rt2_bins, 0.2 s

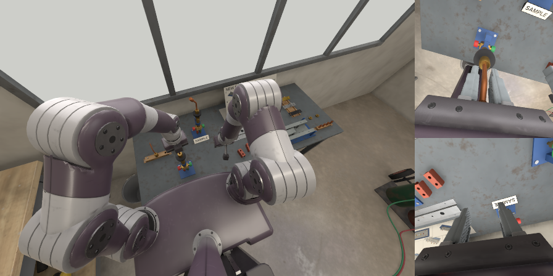R 327 -227 1018, 29 -4 -96, 14 99 0, 51. L 315 -1 1117, 0 1 -100, 11 -99 -1, 22. Base. Camera 4 -25 1728, 47 -18 -86, -36 -93 0

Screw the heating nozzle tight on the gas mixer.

0 128 128 128 128 128 128 116 128 130 128 127 128 51 255 128 128 128
